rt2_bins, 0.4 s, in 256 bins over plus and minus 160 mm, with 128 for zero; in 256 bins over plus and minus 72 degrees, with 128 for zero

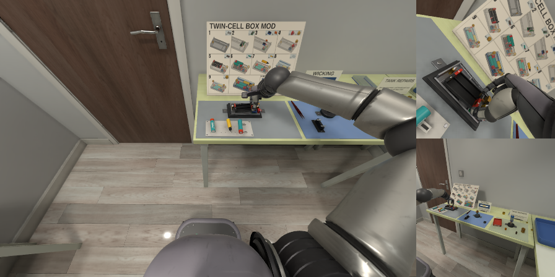R 593 -186 50, 0 -2 -100, 100 1 0, 24, tips 13 14 104, 13 63 105, 5 38 53, -8 36 47. Base. Camera 123 -1 456, 58 1 -82, 1 -100 0

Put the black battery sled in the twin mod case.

0 129 129 121 128 128 128 227 128 128 128 128 128 128 128 128 128 128 128 128 128 128 128
